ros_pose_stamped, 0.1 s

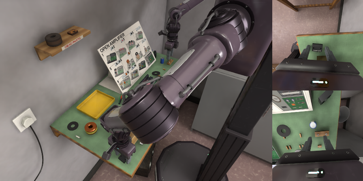R 405 -347 67, 0 0 -100, -1 -100 0, 41. L 293 413 18, 0 0 -100, 99 -15 0, 52. Base. Camera 33 731 804, 37 -62 -69, -86 -51 -1
right_pose: {position: {x: 0.4055, y: -0.3474, z: 0.0671}, orientation: {x: 1.000, y: -0.004, z: 0.001, w: 0.002}}
right_gripper: {position: 0.0405}
left_pose: {position: {x: 0.2935, y: 0.4128, z: 0.0182}, orientation: {x: 0.758, y: 0.652, z: 0.000, w: 0.000}}
left_gripper: {position: 0.0523}
base: {forward: 0.0000, left: 0.0000, turn_left: 0.000}

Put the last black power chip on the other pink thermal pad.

right_pose: {position: {x: 0.4053, y: -0.3473, z: 0.0672}, orientation: {x: 1.000, y: -0.004, z: 0.001, w: 0.001}}
left_pose: {position: {x: 0.2934, y: 0.4128, z: 0.0143}, orientation: {x: 0.758, y: 0.652, z: 0.000, w: 0.000}}
base: {forward: -0.0001, left: -0.0001, turn_left: 0.000}
